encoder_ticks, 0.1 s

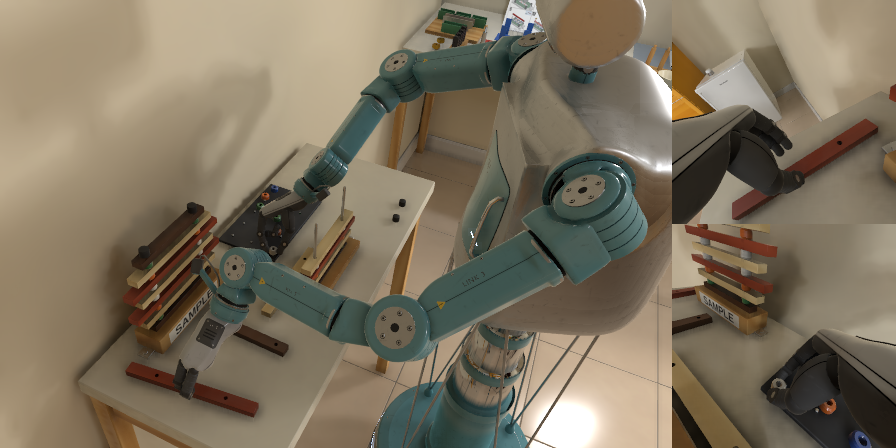R joints 69 31 -106 82 23 -25 108, 537 -73 22, 0 50 -87, 100 0 0, 5, tips 15 32 124, 16 60 125, 7 43 72. L joints 52 20 -51 61 7 -87 113, 606 298 52, 23 -5 -97, -20 -98 0, 34, tips 15 -23 124, 21 -71 126, 4 -71 125. Torso joints 418. Camera 353 841 892, 4 -76 -65, -99 -10 6
2834,2400,844,2977,2306,1769,3273,5,15,32,124,16,60,125,7,43,72,2637,2271,1468,2738,2127,1053,3334,34,15,-23,124,21,-71,126,4,-71,125,418

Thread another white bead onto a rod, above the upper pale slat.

2837,2402,843,2982,2308,1767,3272,0,15,41,122,17,52,123,7,43,69,2637,2271,1468,2738,2127,1053,3334,34,16,-23,124,21,-71,126,4,-71,125,418
